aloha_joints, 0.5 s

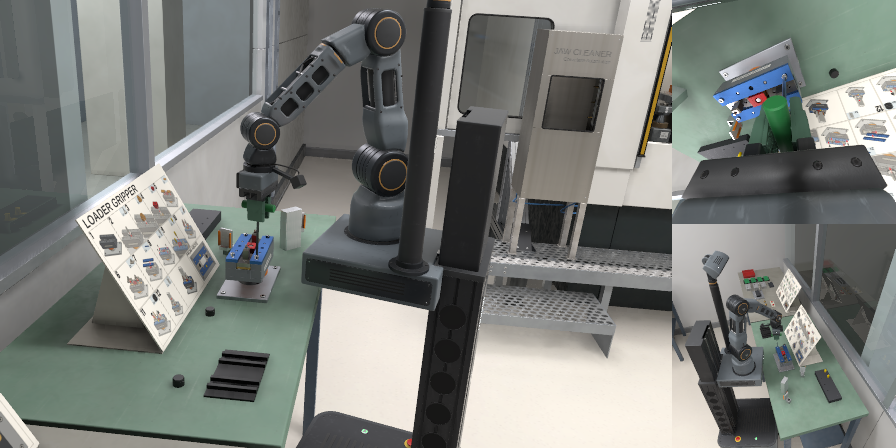R joints -44 1 134 0 45 -139, 281 211 1069, 0 0 -100, -5 100 0, 17. Torso joints 591. Base. Camera -263 1348 1516, 28 -89 -34, -94 -32 6
[-0.763, 0.016, 2.335, -0.004, 0.792, -2.423, 0.18, 0.591, 0.000, 0.000, 0.000]

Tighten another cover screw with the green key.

[-0.765, 0.040, 2.329, 0.002, 0.780, -1.551, 0.00, 0.591, 0.000, 0.000, 0.000]
